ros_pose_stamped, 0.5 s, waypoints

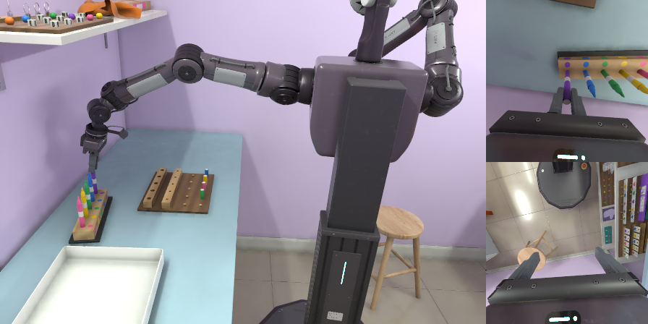R 375 -4 243, 0 0 -100, 0 100 0, 110. L 6 864 146, -4 20 -98, -98 -19 0, 14. Base. Camera -1087 207 730, 90 11 -42, 14 -99 5
right_pose: {position: {x: 0.3751, y: -0.0040, z: 0.2430}, orientation: {x: 0.000, y: -1.000, z: 0.001, w: 0.001}}
right_gripper: {position: 0.1100}
left_pose: {position: {x: 0.0061, y: 0.8644, z: 0.1462}, orientation: {x: -0.769, y: 0.631, z: 0.078, w: 0.066}}
left_gripper: {position: 0.0142}
base: {forward: 0.0000, left: 0.0000, turn_left: 0.000}

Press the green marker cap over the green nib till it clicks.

right_pose: {position: {x: 0.3753, y: -0.0034, z: 0.2428}, orientation: {x: 0.000, y: -1.000, z: 0.001, w: 0.001}}
left_pose: {position: {x: 0.0063, y: 0.8649, z: 0.1451}, orientation: {x: -0.769, y: 0.631, z: 0.078, w: 0.065}}
left_gripper: {position: 0.0362}
base: {forward: 0.0001, left: 0.0000, turn_left: 0.000}
